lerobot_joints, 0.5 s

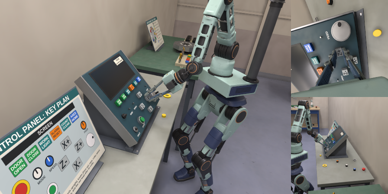R joints -24 32 2 132 -99 41 -113, 499 22 927, 55 -45 -71, -54 45 -71, 23. Torso joints 388. Base. Camera 991 962 1480, -39 -79 -47, -91 40 9
{"j1.pos": -23.6, "j2.pos": 31.8, "j3.pos": 1.8, "j4.pos": 132.1, "j5.pos": -98.7, "j6.pos": 41.2, "j7.pos": -113.0, "grip.pos": 17, "t1.pos": 388.2, "forward.pos": 0.0, "left.pos": 0.0, "turn_left.pos": 0.0}

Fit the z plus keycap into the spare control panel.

{"j1.pos": -23.6, "j2.pos": 31.8, "j3.pos": 1.8, "j4.pos": 132.1, "j5.pos": -98.7, "j6.pos": 41.3, "j7.pos": -113.0, "grip.pos": 28, "t1.pos": 388.2, "forward.pos": 0.1, "left.pos": 0.0, "turn_left.pos": 0.0}
